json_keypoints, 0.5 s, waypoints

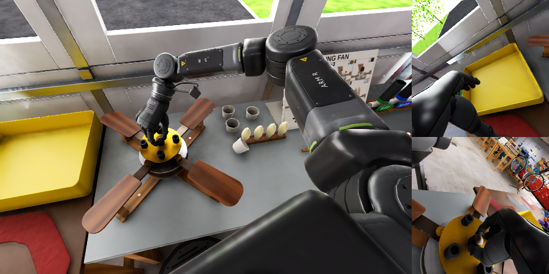R 444 -65 168, -5 7 -100, -47 88 8, 10, tips 22 29 124, 19 62 125, 7 45 63, -10 43 56, -22 41 51. L 447 352 325, 0 0 -100, -100 0 0, 96, tips 15 12 123, 21 -106 124, 4 -106 125, -13 -107 122, -28 -104 102. Base. Head -28 52. Camera 61 -34 640, 54 -29 -79, -47 -88 0
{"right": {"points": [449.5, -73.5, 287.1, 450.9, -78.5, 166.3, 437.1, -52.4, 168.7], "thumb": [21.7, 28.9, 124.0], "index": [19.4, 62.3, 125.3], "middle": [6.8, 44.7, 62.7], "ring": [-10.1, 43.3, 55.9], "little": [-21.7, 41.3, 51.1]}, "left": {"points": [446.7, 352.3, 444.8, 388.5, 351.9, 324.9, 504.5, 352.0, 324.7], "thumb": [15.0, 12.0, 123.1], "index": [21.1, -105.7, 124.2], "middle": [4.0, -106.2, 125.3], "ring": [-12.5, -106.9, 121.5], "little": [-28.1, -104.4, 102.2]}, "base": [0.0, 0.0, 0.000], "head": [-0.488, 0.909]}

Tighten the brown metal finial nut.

{"right": {"points": [446.4, -76.2, 288.6, 450.0, -80.9, 167.7, 431.6, -53.9, 170.5], "thumb": [17.5, 26.1, 124.3], "index": [16.1, 64.9, 125.4], "middle": [6.8, 44.8, 62.7], "ring": [-10.2, 43.6, 55.6], "little": [-21.1, 40.5, 51.2]}, "left": {"points": [446.5, 351.5, 444.8, 388.2, 351.3, 325.0, 504.2, 351.4, 324.7]}, "base": [0.3, 0.1, 0.000], "head": [-0.486, 0.907]}
